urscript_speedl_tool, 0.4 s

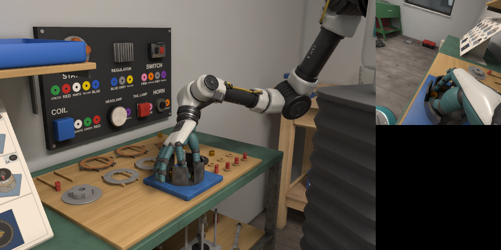R 10 355 807, 27 92 -30, -64 -6 -76, 56, tips 21 31 125, 19 65 127, 4 139 114, -16 134 108, -35 118 91. Base. Camera 405, 0 27 96, 100 -1 0

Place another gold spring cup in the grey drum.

speedl(in_tool([0.021, 0.004, -0.048, 0.00, 0.00, 0.00]), a=5)
rq_move(81)
set_thumb([-0.009, -0.013, -0.004])
set_index([0.000, 0.000, 0.000])
set_middle([0.000, 0.000, 0.000])
set_ring([0.000, 0.000, 0.000])
set_little([0.000, 0.000, 0.000])
set_base([0.000, 0.000, 0.000])
